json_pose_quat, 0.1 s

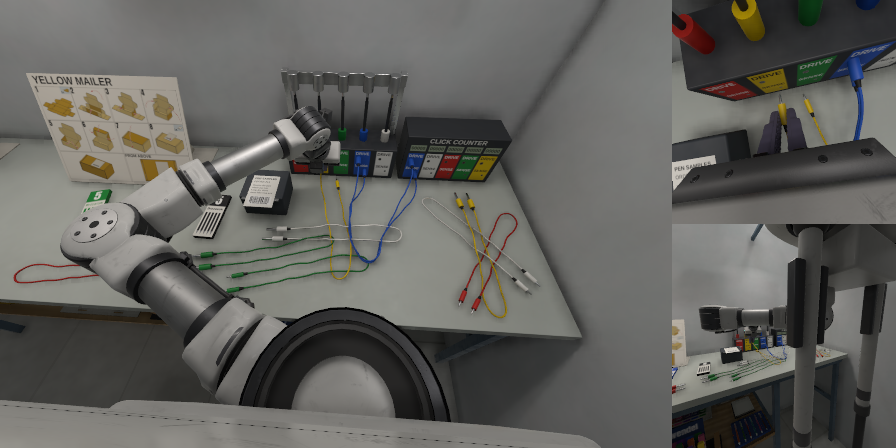R 797 81 94, 50 -1 -87, 0 -100 1, 10. Base. Head 4 54. Camera 243 5 583, 59 4 -81, 6 -100 0
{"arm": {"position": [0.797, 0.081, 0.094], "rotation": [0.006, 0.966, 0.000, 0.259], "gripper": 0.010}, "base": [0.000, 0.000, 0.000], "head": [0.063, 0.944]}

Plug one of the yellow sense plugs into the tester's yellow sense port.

{"arm": {"position": [0.805, 0.080, 0.062], "rotation": [0.006, 0.965, 0.001, 0.261], "gripper": 0.000}, "head": [0.060, 0.942]}
